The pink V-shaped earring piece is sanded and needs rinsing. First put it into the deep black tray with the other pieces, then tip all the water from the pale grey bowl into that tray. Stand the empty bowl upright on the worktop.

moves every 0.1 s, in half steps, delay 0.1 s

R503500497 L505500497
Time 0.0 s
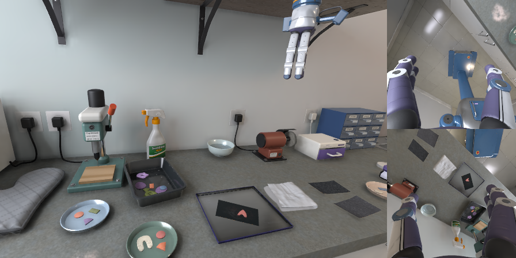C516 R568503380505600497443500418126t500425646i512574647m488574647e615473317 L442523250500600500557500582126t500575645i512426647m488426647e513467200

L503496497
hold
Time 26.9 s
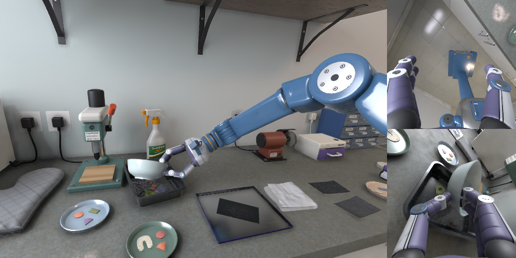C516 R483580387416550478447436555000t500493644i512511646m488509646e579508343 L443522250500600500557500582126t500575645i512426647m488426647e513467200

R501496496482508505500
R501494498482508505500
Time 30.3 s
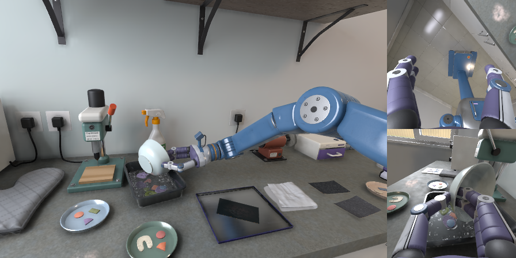C516 R484575389407519468465478591000t500493644i512510646m488507644e578518347 L443522250500600500557500582126t500575645i512426647m488426647e513467200

R522486505552484481500
R528486511554486482500
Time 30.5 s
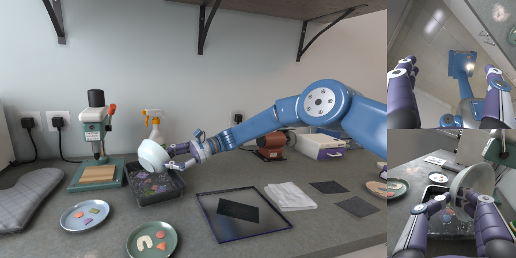C516 R485574390411531467457464583000t500493644i512510646m488507644e579515346 L442522250500600500557500582126t500575645i512426647m488426647e513467200

R534486517554488482500
R540488526554492482500
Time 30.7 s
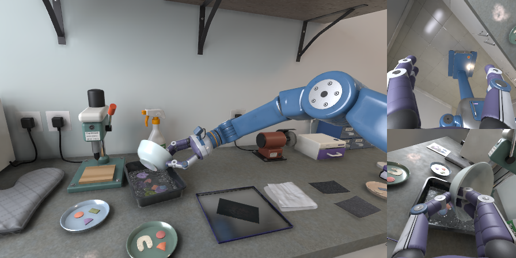C516 R486574391414540469452455575000t500493644i512510646m488507644e580513346 L442522250500600500557500582126t500575645i512426647m488426647e513467200

R548492533554494484500
R558494542554498484500
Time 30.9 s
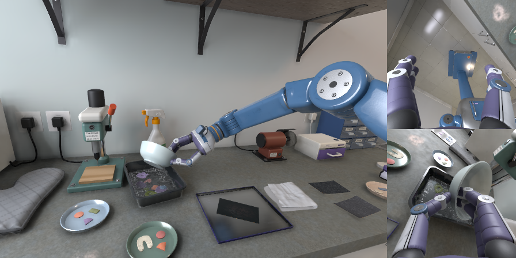C516 R490573394418551474446445564000t500493644i512510646m488508645e583509345 L442522250500600500557500582126t500575645i512426647m488426647e513467200

R569494552554502482500
R579494561552508483500
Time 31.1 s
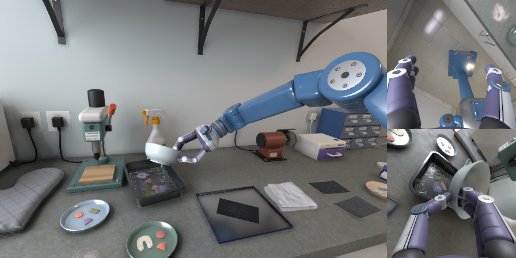C516 R496573400422561486441435548000t500494644i512510646m488508645e591503344 L442522250500600500557500582126t500575645i512426647m488426647e513467200

R585496568548512482500
R589496569539516483500m500481491
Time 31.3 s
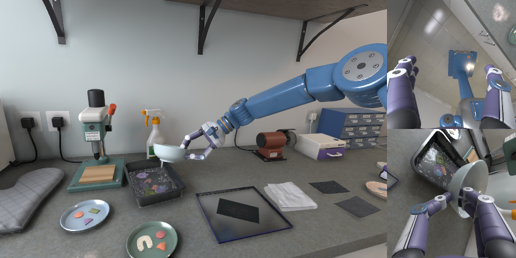C516 R504573407425567500438431538000t500494644i512510646m488509645e598501344 L442522250500600500557500582126t500575645i512426647m488426647e513467200

R589496569532518485500
R589498569525520487500
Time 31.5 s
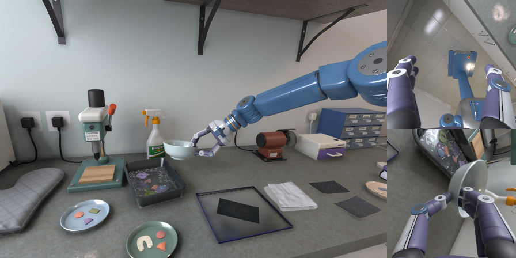C516 R512573415430570513436430532000t500494643i512510646m488509646e604501344 L443522250500600500557500582126t500575645i512426647m488426647e513467200

R589498569518524489500
R590498572511526491500
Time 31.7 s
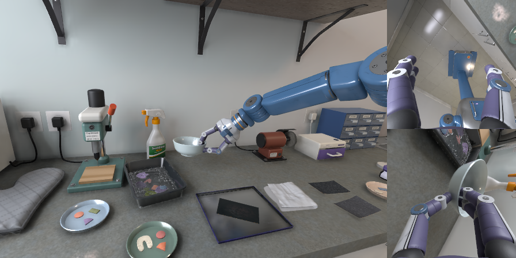C516 R518573420432571521436429530000t500494643i512510646m488509646e607502345 L443522250500600500557500582126t500575645i512426647m488426647e513467200

R588498571506526496500
R585500570503526497500
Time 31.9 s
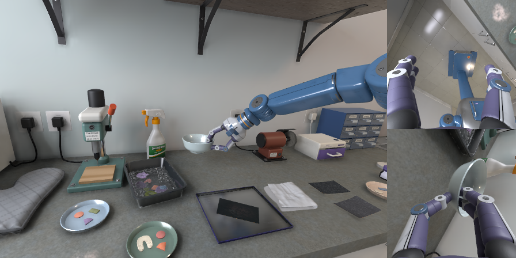C516 R526574429436571530436430532000t500494643i512510646m488509646e611504345 L443522250500600500557500582126t500575645i512426647m488426647e513467200

R583506569501528498500
R579520566500528500500
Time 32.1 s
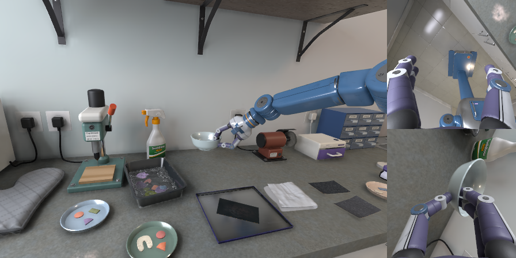C516 R536574439441571537439430538000t500494643i512510646m488509646e612508347 L443522250500600500557500582126t500575645i512426647m488426647e513467200

R573536560500524500500
R560548547500520500500m500480489
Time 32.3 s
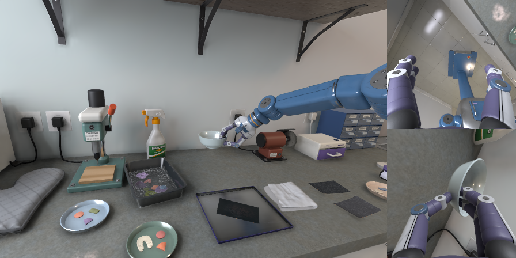C516 R543577447444571542443430543000t500494643i512510646m488509646e611512349 L443522250500600500557500582126t500575645i512426647m488426647e513467200

R544550531500516500500
R527542513
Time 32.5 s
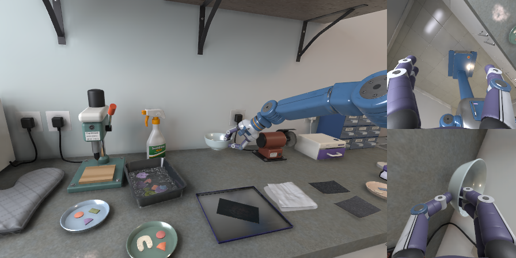C516 R548583452447572545446430547000t500494643i512510646m488509646e608517351 L443522250500600500557500582126t500575645i512426647m488426647e513467200

R517530499
R511520491
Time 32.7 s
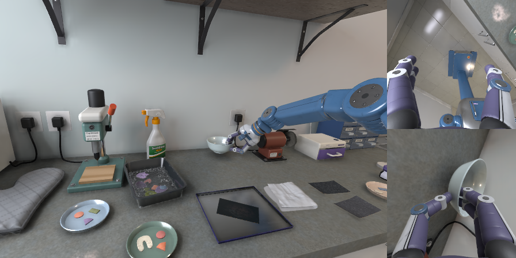C516 R550588454448572546447430548000t500494643i512510646m488509646e607519352 L443522250500600500557500582126t500575645i512426647m488426647e513467200

R511512491503504499500
R509502490
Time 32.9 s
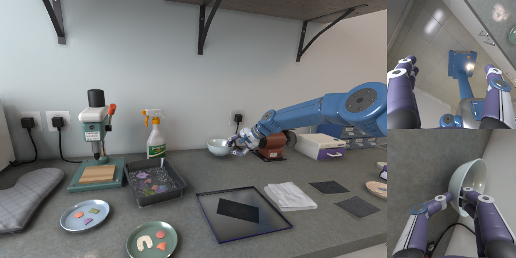C516 R550590454448572546447430548000t500494643i512510646m488509646e606520352 L443522250500600500557500582126t500575645i512426647m488426647e513467200

hold
R509494490500500500500
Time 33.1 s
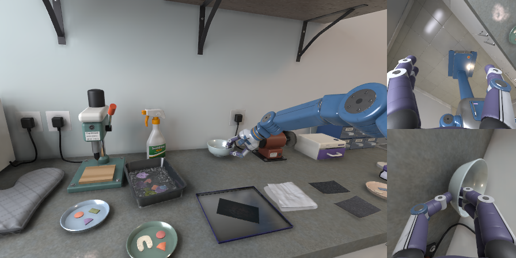C516 R550591455449572547447430548000t500494643i512510646m488509646e606520352 L443522250500600500557500582126t500575645i512426647m488426647e513467200

hold
hold
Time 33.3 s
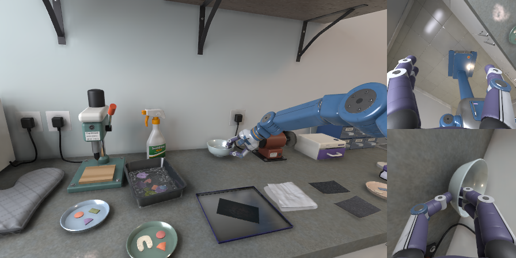C516 R550591455449572547447430548000t500494643i512510646m488509646e606520352 L443522250500600500557500582126t500575645i512426647m488426647e513467200

hold
hold
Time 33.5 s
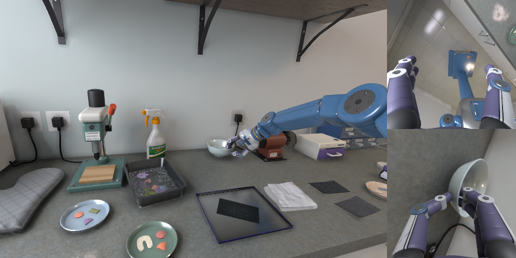C516 R550591455448572547447430548000t500494643i512510646m488509646e606520352 L443522250500600500557500582126t500575645i512426647m488426647e513467200

R510492489
hold
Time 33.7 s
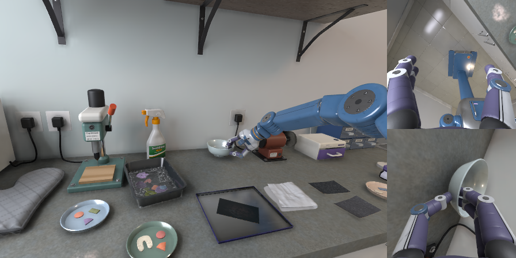C516 R550591455448572547447430548000t500494643i512510646m488509646e606520352 L443522250500600500557500582126t500575645i512426647m488426647e513467200

R509492490
hold
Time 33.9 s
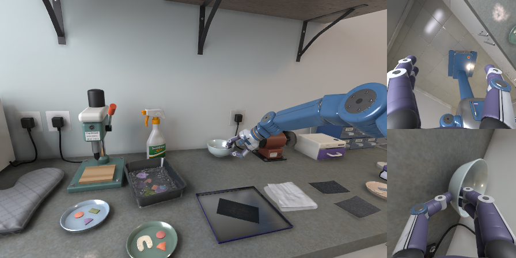C516 R550591454448572547447430548000t500494643i512510646m488509646e606520352 L443522250500600500557500582126t500575645i512426647m488426647e513467200

hold
hold
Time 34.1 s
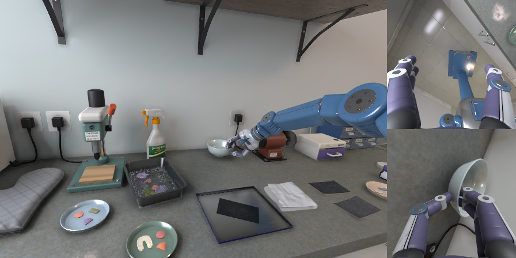C516 R550591454448572547447430548000t500494643i512510646m488509646e606520352 L443522250500600500557500582126t500575645i512426647m488426647e513467200

Rt500527481i500479489m500480490
Rt500514493i500489496m500490496
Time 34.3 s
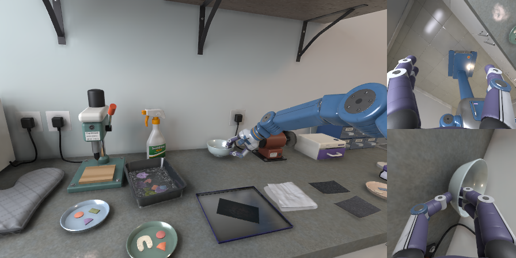C516 R550591454448572547447430548000t500494643i512510646m488509646e606520352 L443522250500600500557500582126t500575645i512426647m488426647e513467200

R509494490t500499500i500500501m500500501
Rt500498500i500502500m500502500
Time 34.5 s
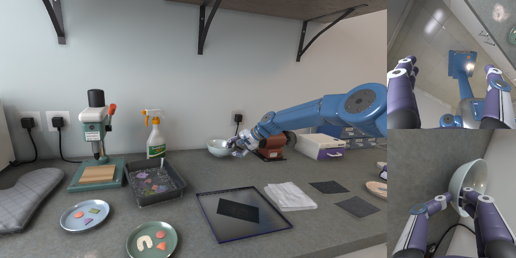C516 R550591454448572547447430548000t500493644i512511646m488510646e606520352 L443522250500600500557500582126t500575645i512426647m488426647e513467200

Rt500496500i500504500m500504500
Rt500489500i500510499m500510499
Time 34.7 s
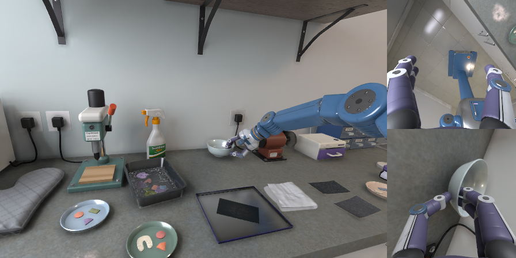C516 R550591454448572547447430548004t500491644i512512647m488511646e606520352 L443522250500600500557500582126t500575645i512426647m488426647e513467200

Rt500486501i500511500m500511500
Rt500490501i500506500m500508500
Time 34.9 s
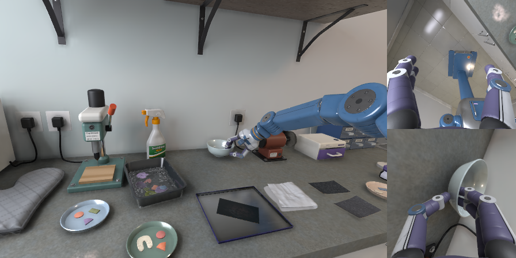C516 R550591454448572547447430548014t500486644i512517646m488516646e606520352 L443522250500600500557500582126t500575645i512426647m488426647e513467200

Rm500503501
R512488489
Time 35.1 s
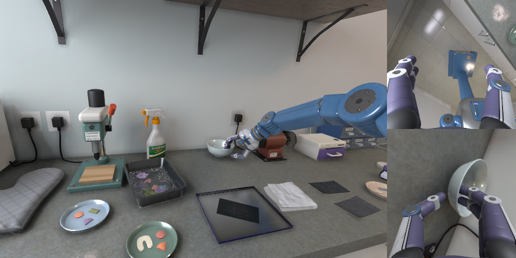C516 R550591454448572547447430548025t500479645i512521646m488520646e606520352 L443522250500600500557500582126t500575645i512426647m488426647e513467200

R515476486
R518458483
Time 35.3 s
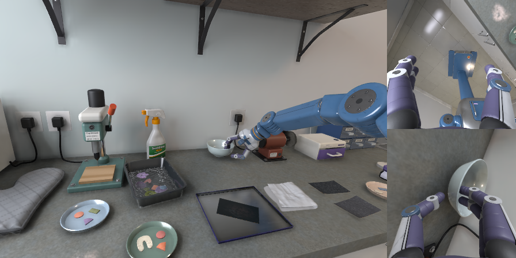C516 R550590454448572547447430548026t500478645i512521646m488521647e608519351 L442522250500600500557500582126t500575645i512426647m488426647e513467200

R521442480
R532434473
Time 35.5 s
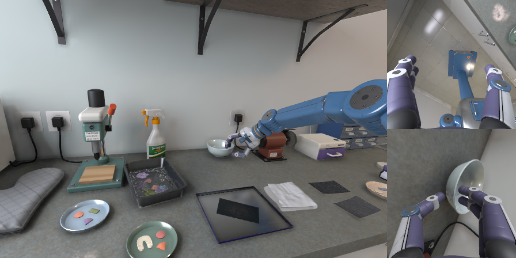C516 R551586453448571547447430548026t500478645i512521646m488521647e611516350 L443522250500600500557500582126t500575645i512426647m488426647e513467200

R544432462
R545444458498500499500
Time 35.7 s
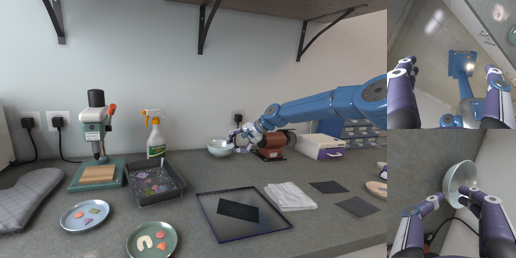C516 R553579451448571547447430548026t500478645i512521646m488521647e618513348 L442522250500600500557500582126t500575645i512426647m488426647e513467200

R540458461
R529476469
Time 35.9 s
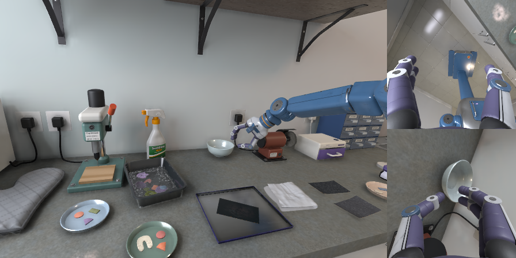C516 R556574448448571547447430548026t500478645i512521646m488521647e625513347 L443522250500600500557500582126t500575645i512426647m488426647e513467200

hold
hold
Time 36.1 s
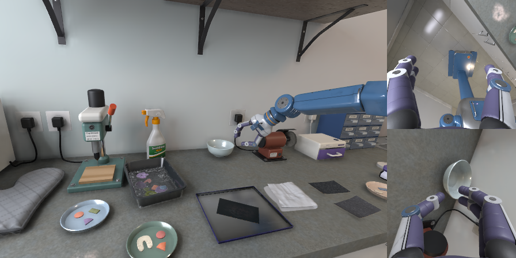C516 R558573447448571547447430548026t500478645i512521646m488521647e627513346 L443522250500600500557500582126t500575645i512426647m488426647e513467200

hold
hold
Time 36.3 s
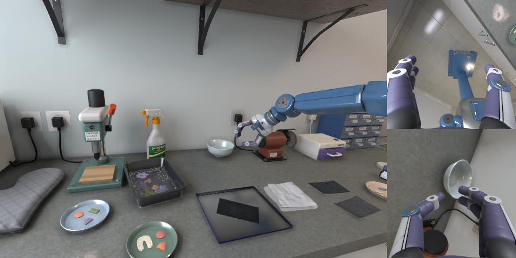C516 R558573447448572546447430548026t500478645i512521646m488521647e627513346 L442522250500600500557500582126t500575645i512426647m488426647e513467200

hold
hold
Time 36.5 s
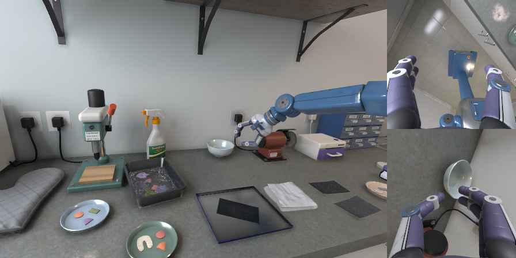C516 R558573447448572546447430548026t500478645i512521646m488521647e627513346 L443522250500600500557500582126t500575645i512426647m488426647e513467200

R513496485
hold
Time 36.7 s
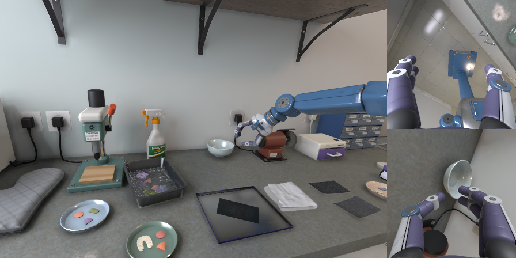C516 R558573447448572546447430548026t500478645i512521646m488521647e627513346 L443522250500600500557500582126t500575645i512426647m488426647e513467200

hold
hold
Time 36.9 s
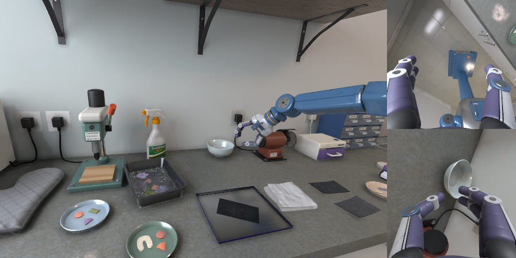C516 R558573447448572546446430548026t500478645i512521646m488521647e627513346 L443522250500600500557500582126t500575645i512426647m488426647e513467200

hold
hold
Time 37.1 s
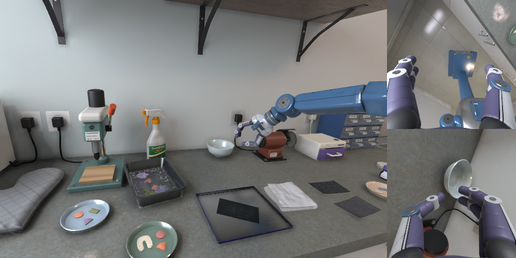C516 R558573447448572546447430548026t500478645i512521646m488521647e627513346 L443522250500600500557500582126t500575645i512426647m488426647e513467200

hold
hold
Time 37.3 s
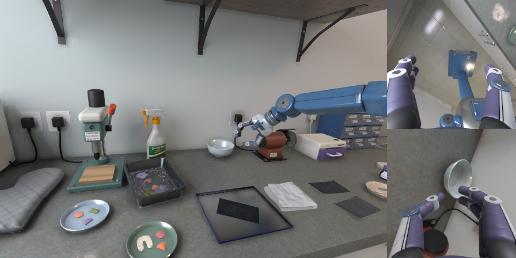C516 R558573447448572546447430548026t500478645i512521646m488521647e627513346 L443522250500600500557500582126t500575645i512426647m488426647e513467200

hold
hold
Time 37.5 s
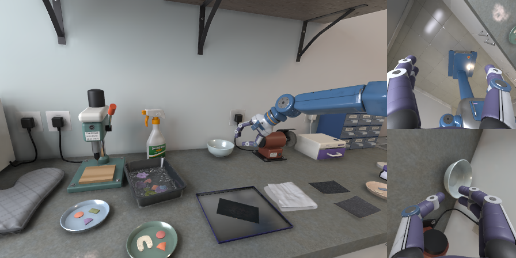C516 R558573447448572546447430548026t500478645i512521646m488521647e627513346 L443522250500600500557500582126t500575645i512426647m488426647e513467200

hold
hold
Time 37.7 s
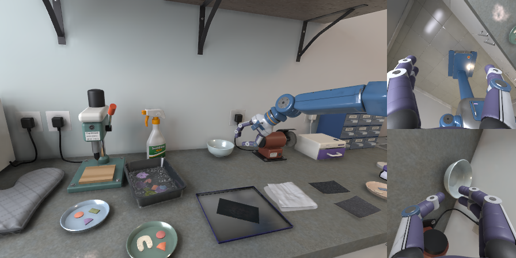C516 R558573447448572546447430548026t500478645i512521646m488521647e627513346 L443522250500600500557500582126t500575645i512426647m488426647e513467200

hold
hold
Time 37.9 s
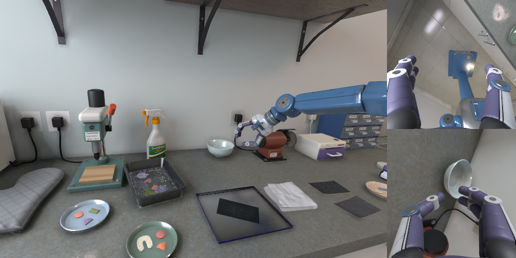C516 R558573447448572546447430548026t500478645i512521646m488521647e627513346 L443522250500600500557500582126t500575645i512426647m488426647e513467200

hold
hold
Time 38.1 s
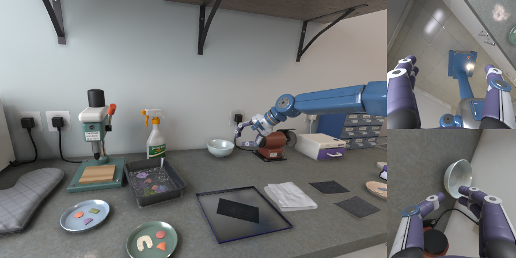C516 R558573447448572546447430548026t500478645i512521646m488521647e627513346 L443522250500600500557500582126t500575645i512426647m488426647e513467200

hold
hold
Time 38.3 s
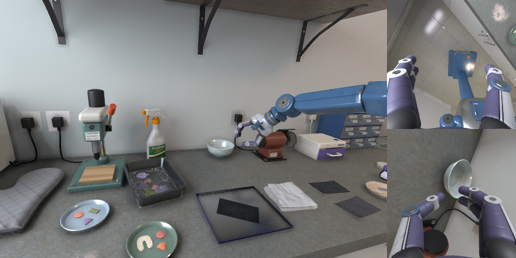C516 R558573447448572546447430548026t500478645i512521646m488521647e627513346 L443522250500600500557500582126t500575645i512426647m488426647e513467200

hold
hold
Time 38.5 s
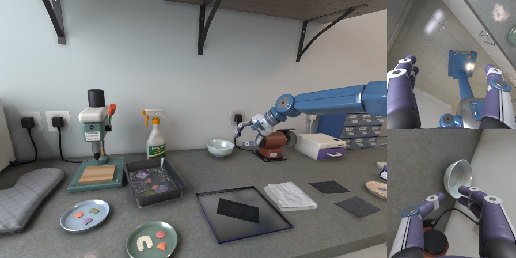C516 R558573447448572546447430548026t500478645i512521646m488521647e627513346 L443522250500600500557500582126t500575645i512426647m488426647e513467200

hold
hold
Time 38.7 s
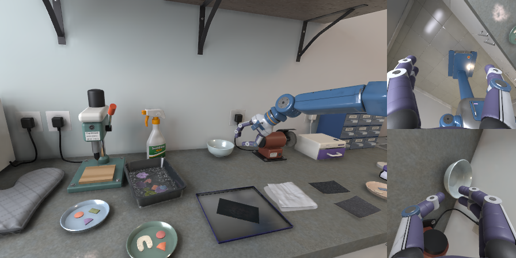C516 R558573447448572546447430548026t500478645i512521646m488521647e627513346 L443522250500600500557500582126t500575645i512426647m488426647e513467200

hold
hold
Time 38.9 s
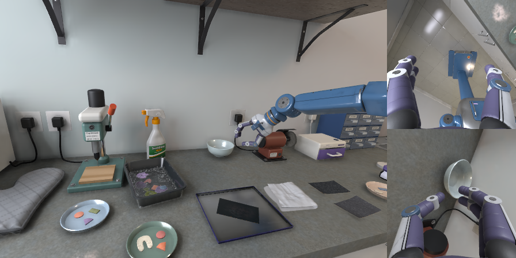C516 R558573447448572546447430548026t500478645i512521646m488521647e627513346 L443522250500600500557500582126t500575645i512426647m488426647e513467200

hold
hold
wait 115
done
